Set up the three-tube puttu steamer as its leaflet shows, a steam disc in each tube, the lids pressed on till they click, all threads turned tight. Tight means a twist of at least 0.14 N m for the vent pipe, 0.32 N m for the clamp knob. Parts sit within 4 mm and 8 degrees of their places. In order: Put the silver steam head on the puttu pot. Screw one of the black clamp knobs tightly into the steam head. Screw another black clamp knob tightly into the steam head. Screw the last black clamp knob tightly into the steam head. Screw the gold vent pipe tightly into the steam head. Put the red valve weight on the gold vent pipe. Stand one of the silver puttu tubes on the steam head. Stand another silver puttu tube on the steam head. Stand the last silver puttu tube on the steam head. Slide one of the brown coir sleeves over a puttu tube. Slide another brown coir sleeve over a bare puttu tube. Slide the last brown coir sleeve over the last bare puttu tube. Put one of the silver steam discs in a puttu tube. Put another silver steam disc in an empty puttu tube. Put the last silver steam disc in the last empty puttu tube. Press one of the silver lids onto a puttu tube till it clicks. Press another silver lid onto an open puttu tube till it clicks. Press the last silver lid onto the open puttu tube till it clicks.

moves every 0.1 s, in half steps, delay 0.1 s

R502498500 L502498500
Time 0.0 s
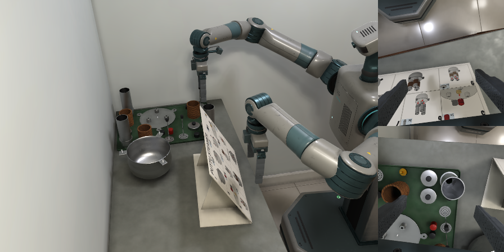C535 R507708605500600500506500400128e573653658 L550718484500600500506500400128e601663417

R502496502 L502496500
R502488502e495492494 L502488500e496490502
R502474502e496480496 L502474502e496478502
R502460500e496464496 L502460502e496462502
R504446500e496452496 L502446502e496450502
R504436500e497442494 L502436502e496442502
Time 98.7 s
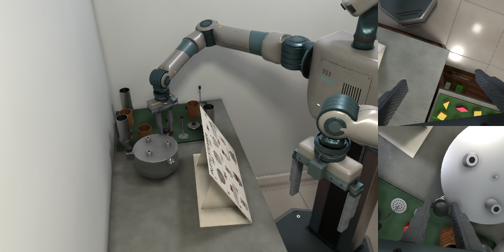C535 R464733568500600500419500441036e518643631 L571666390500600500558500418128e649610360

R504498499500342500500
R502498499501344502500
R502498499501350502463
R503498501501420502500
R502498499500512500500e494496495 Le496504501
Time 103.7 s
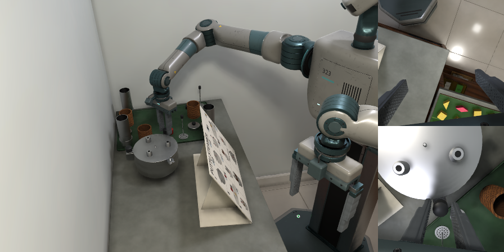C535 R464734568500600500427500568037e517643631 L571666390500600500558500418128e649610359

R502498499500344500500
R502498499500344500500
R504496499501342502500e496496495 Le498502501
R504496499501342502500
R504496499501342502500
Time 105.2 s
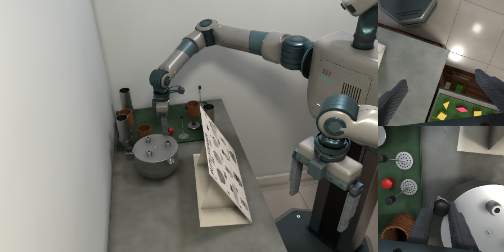C535 R464734568500600500490500400026e517643630 L570666390500600500558500418128e649610360

R502496499500658500500
R502496499498658501500e495498497
R502496499498658501500
R502496499498656501500
R502496499498656501500
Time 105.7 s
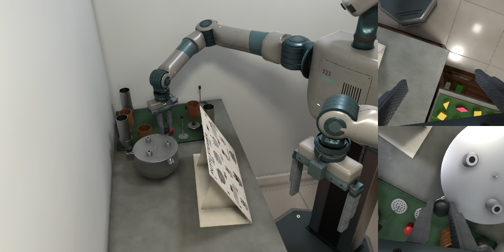C535 R464734568500600500408500460026e517643630 L571666390500600500558500418128e649610360

R502496499498656501500
R502496499498658501500e497498497
R502496499498658501500
R502496499498658501500
R502496499498658501500
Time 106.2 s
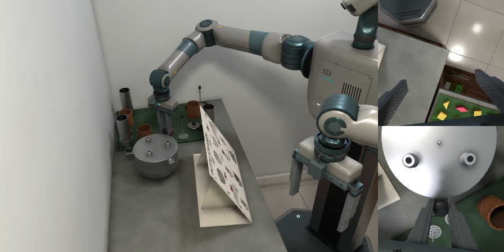C535 R464734568500600500421500561026e517643630 L571666390500600500558500418128e649610360

R502496499498658501500
R503496501498658501500
R503496501498656501500e497496497 Le496504501
R503496501498656501500
R503496501498658501500
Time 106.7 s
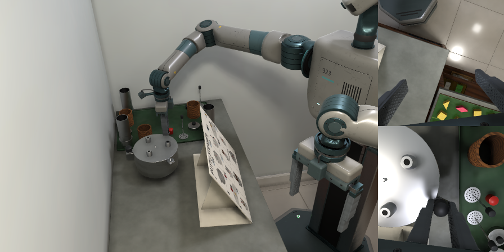C535 R464734568500600500515500599026e517643630 L571666390500600500558500418128e649610359

R502496499498658501500
R504496499500658500500
R504496499500658500500
R504496499500656500500
R504496499500628500500
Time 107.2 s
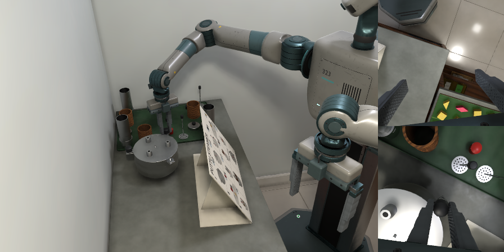C535 R464734568500600500594500534026e517643630 L571666390500600500558500418128e650610360

R504496501501582502500
hold
hold
hold
hold
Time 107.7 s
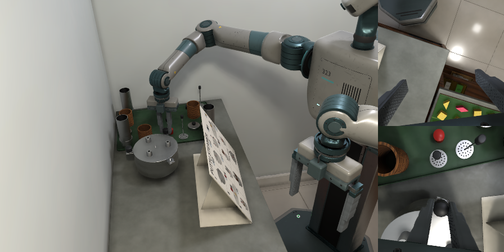C535 R464734568500600500598500478026e518644631 L570666390500600500558500418128e649610360

R502496499501452502510e495494497
R502496499501404502500
R502496499501364502500
R502498499500350500500
R502498499500346500500
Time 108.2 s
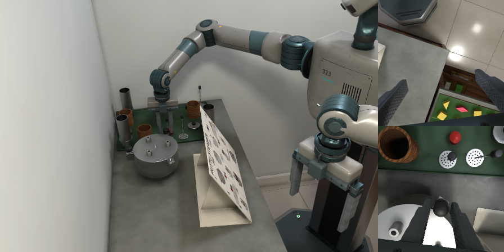C535 R464734568500600500599500516036e518643631 L571666390500600500558500418128e649610360

R502498499500344500500
R502498499501342502500e495496497
R503498501501342502500
R502496499501342502500
R502496499500344500500
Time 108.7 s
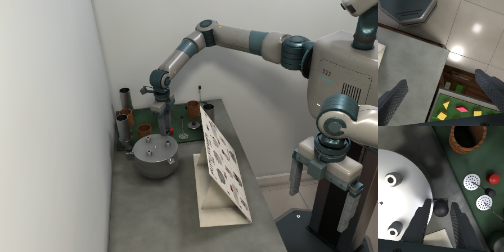C535 R464734568500600500545500589036e518643631 L570666390500600500558500418128e649610360

R502498499500344500500
R502498499500344500500
R502498499500342500500e495496497
R502496499501342502500
R502496499501342502500
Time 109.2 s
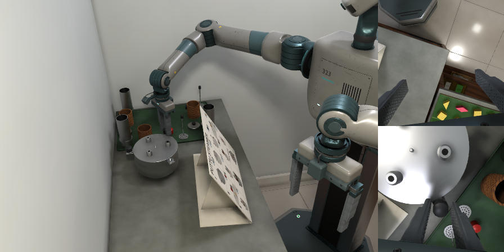C535 R464734568500600500435500576036e518643631 L571666390500600500558500418128e649610360

R504496499500344500500
R504498499500344500500
R502498499500344500500
R502498499500342500500e494498495
R502496499501342502500
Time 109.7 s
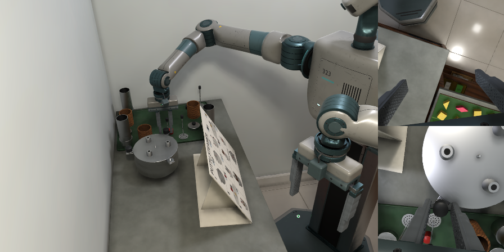C535 R464734568500600499402500480036e518643631 L571666390500600500558500418128e649610360

R504496499501342502500
R504498501501342502500
R504498501502344499500
R503498501502344499500e494496494
R502496499502350499463
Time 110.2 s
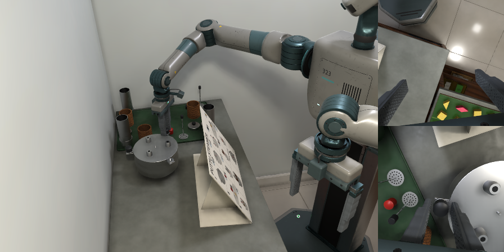C535 R464734568500600499471499404036e518643631 L571666390500600500558500418128e649610360

R502496499500420500500
R502498499501512502500
R502498499500594500500
R502498499500636500500
R502498499500652500500
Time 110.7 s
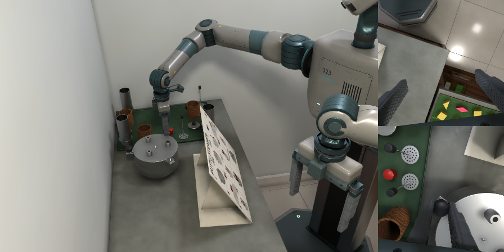C535 R464734568500600500510500400026e517643631 L571666390500600500558500418128e649609359

R502498499500656500500e495498497
R502498499500656500500
R502498499500656500500
R502498499500656500500
R502498499500658500500
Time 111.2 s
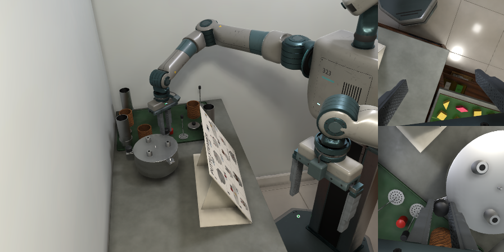C535 R464734568500600500419500441026e518643631 L571666390500600500558500418128e649610360

R502498499500658500500
R502498499500658500500e495498497
R502498499498658501500
R502498499498656501500
R502498499498656501500
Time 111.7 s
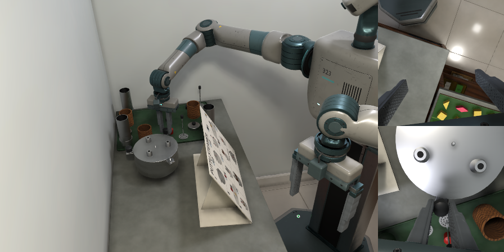C535 R464734568500600500410500543026e518643631 L571666390500600500558500418128e649610360

R502498499498656501500
R502498499498658501500e495498497
R502498499498658501500
R502498499498658501500
R502498499498658501500
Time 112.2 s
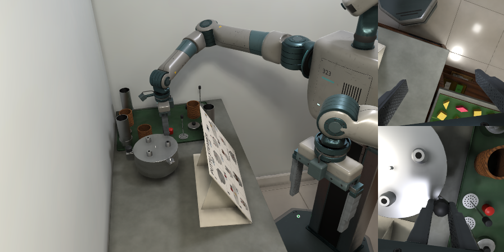C535 R464734568500600500494500600026e517643630 L571666390500600500558500418128e649610360

R502498499498658501500
R502498499498658501500
R502498499498658501500e497498499
R502498499499656503500
R502498499499656503500
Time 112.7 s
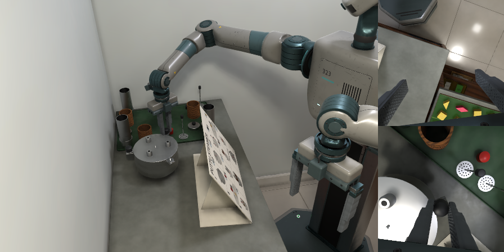C535 R464734568501600500585499553026e517643630 L571666390500600500558500418128e649610360

R502498499499628503500
R502498499500468500500
hold
hold
hold
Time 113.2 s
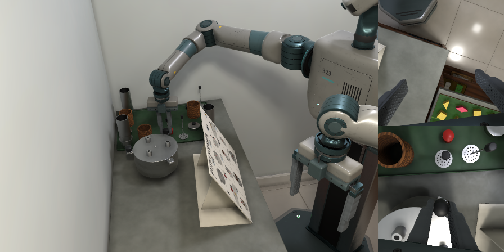C535 R464734568500600500600500502026e517643631 L571666390500600500558500418128e649610360

hold
R504498501502508499500
R504498499502526499500
R504498499502542499500
R504498499502548499500
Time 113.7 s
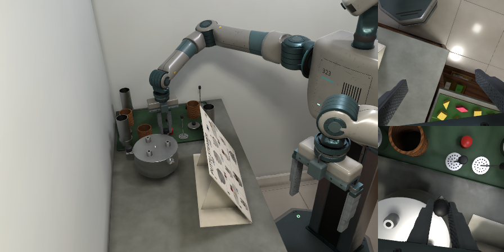C535 R464734568500600500597500523026e517643631 L571666390500600500558500418128e649610360

R504498499502552499500
R503498501502550499500
R503498501502536499500
hold
hold
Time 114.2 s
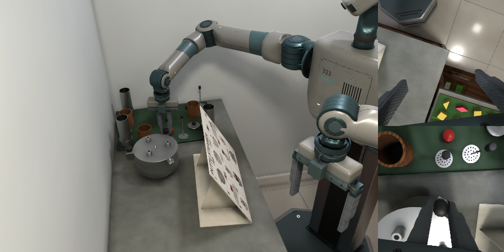C535 R464734568500600500600500493026e518644631 L571666390500600500558500418128e649610360

R503498501500506500500
hold
hold
hold
R502498499500512500500
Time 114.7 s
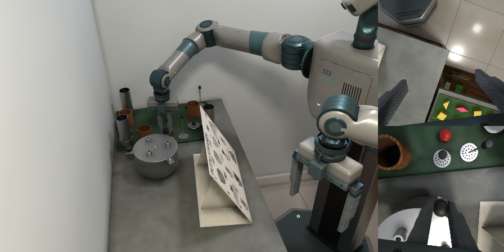C535 R464734568500600500599500489026e518644631 L571666390500600500558500418128e649610360

R502498499500522500500
R502498499500532500500
R501498502500534500500
R501498502500526500500
hold
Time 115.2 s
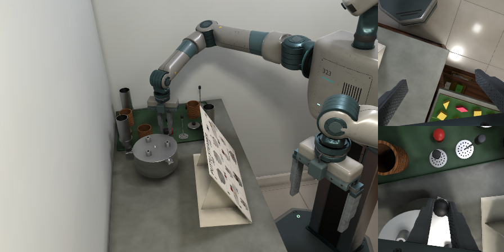C535 R464734568500600500597500478026e518644631 L571666390500600500558500418128e649610360

hold
R501498502502506499500
hold
hold
hold
R501498502500504500512
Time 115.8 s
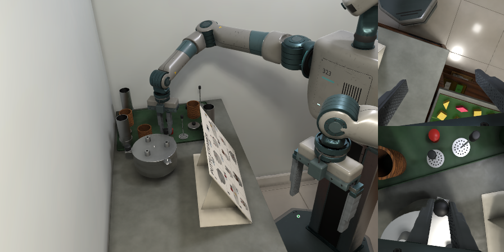C535 R464734568500600500596500472026e517644630 L571666390500600500558500418128e649610360

hold
hold
hold
R502484499
R502460499
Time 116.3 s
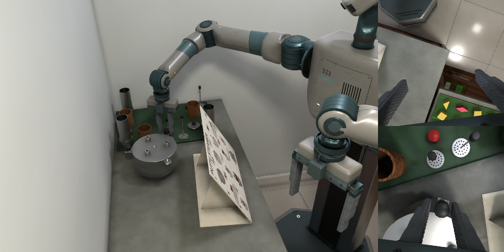C535 R464734568500600500596500471038e518644631 L570666390500600500558500418128e649610360

R503436516500482500500
R504422547500450500500
R507432584500418500500
R508454613500396500500
R509480631500386500500
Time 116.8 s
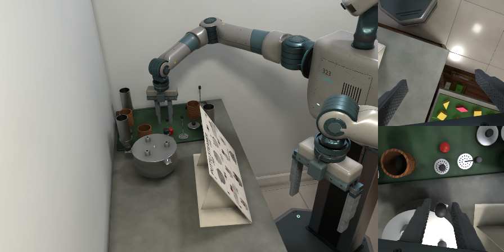C535 R464723575500600500600500497038e522642635 L571666390500600500558500418128e649610360

R510500639500382500500
R513508643500380500500
R517512643500378500500e570504550 Le496500501
R523512642501378502500e572506549
R528512640501378502500e572508545
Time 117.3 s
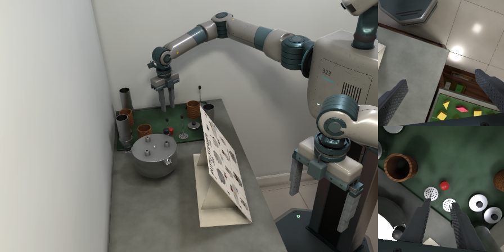C535 R466723603501600500571500570038e536641647 L571666390500600500558500418128e649610360

R535514640501380502500e572504543
R541514638500380500500e571500539
R546514636500380500500e569502535
R552514635500378500500e573502534
R557518631501378502500e577502533
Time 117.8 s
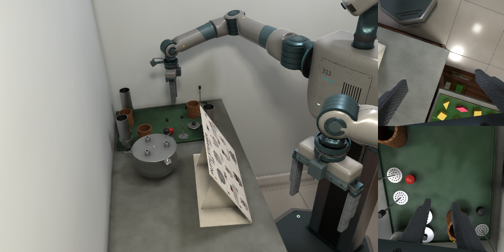C535 R473726630501600500498500600038e550642656 L571666390500600500558500418128e650610360

R560526628501378502500e571502528
R559544618501380502500e559504522
R556566608500380500500e542504514
R546586588500382500500e525510507
R535600567502386499500e500518500
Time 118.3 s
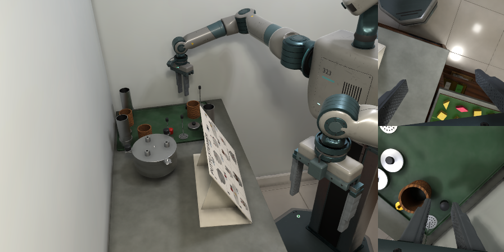C535 R484735654500600499425501567038e564642661 L571666390500600500558500418128e649609360

R523598541501402502500
R513582523501426502500
R508554512501452502500
R504528505
hold
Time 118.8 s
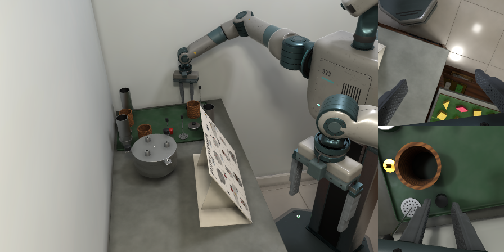C535 R487752661500600500401500517038e563645661 L570666390500600500558500418128e649610360

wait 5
R501496497
hold
R501498497
R501498497
hold
hold
R502512499
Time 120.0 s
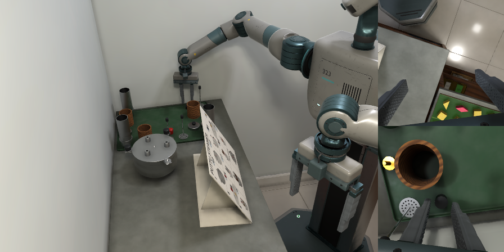C535 R487753661500600500401500514038e562645660 L571666390500600500558500418128e649610360

R502528499
R502538499
R502536499
hold
R502510499500500500461
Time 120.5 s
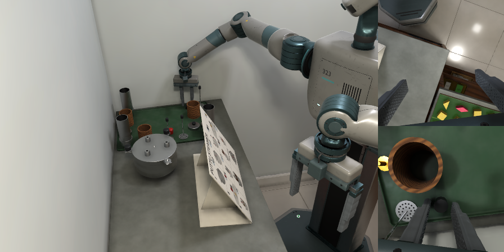C535 R487758661500600500401500514038e560646659 L571666390500600500558500418128e649610360

hold
hold
hold
R503494501
R502474499500496500500
R501444497500490500500e526494509
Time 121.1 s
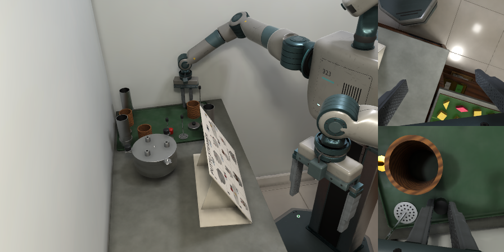C535 R487759661500600500401500514026e559646659 L571666390500600500558500418128e649610360

R501408489500472500500e538490514
R499382475500456500500e542484514
R498374453500444500500e531482511
R493378429500438500500e519482507
R489396403500436500500e498484501
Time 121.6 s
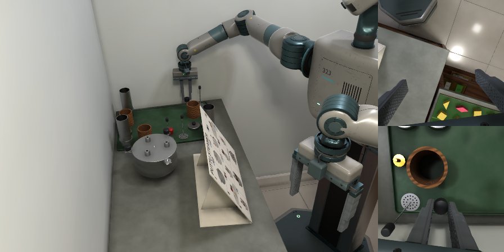C535 R486743658500600500400500495026e566644661 L571666390500600500558500418128e649609360

R485416383500434500500e479490494
R484440367499434498500e463490488
R484456359499434498500e449496482
R482470355499434498500e437496478
R482478353500434500500e429498472
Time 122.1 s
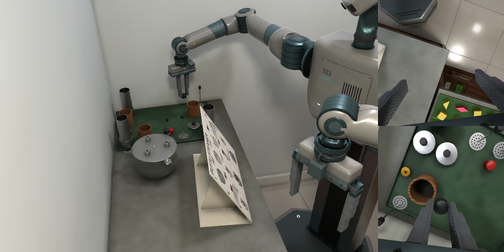C535 R483727636500600500412500453026e563642661 L571666390500600500558500418128e649610360

R482482353500434500500e423500467
R481482351498436501500e417502461
R481482351498436501500
R483484350498436501500
R484484352500436500500
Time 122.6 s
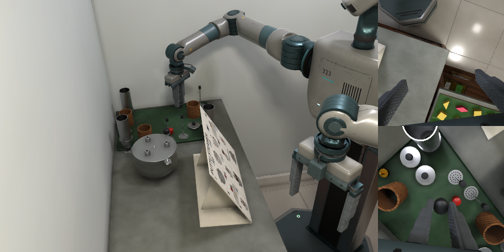C535 R479724607500600500441500419026e548642654 L571666390500600500558500418128e649610360

R484484352499436498500
R481484351499436498500
R481484351498434501500
R482484353498434501500
R484484352498434501500
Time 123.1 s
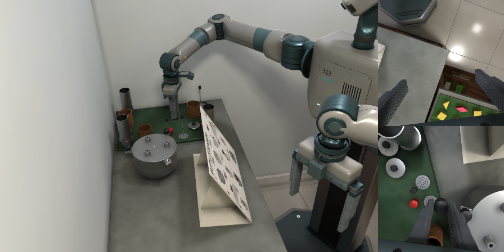C535 R475721578501600501481501402026e529641642 L570666390500600500558500418128e649610360

R484482352498436501500e405494402
R484484352500436500500e406492393
R481484351500436500500e413490389
R481484351498436501500e417494381
R482488353498436501500e424496377
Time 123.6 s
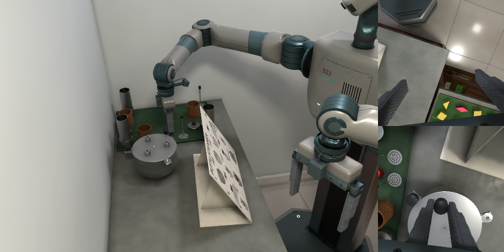C535 R471718549501600500525500403026e511641623 L571666390500600500558500418128e649609360

R482496355499436503500e432498374
R485516371499438503500e441502382
R487536391499444503500e452512393
R493548429498460501500
R496546461
